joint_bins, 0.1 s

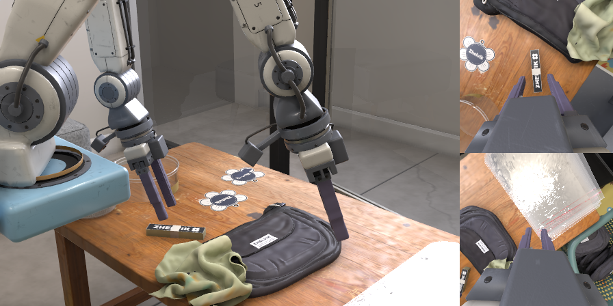R joints 41 26 131 3 4 -3, 582 -448 609, 24 -21 -95, -66 -75 0, 20. L joints -37 44 132 -24 -14 7, 572 -61 510, 18 -25 -95, -81 -58 0, 47. Torso joints 411. Camera -44 -890 1018, 64 68 -36, 72 -69 -2

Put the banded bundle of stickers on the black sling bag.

128 128 128 128 128 128 64 127 135 123 131 126 125 150 128
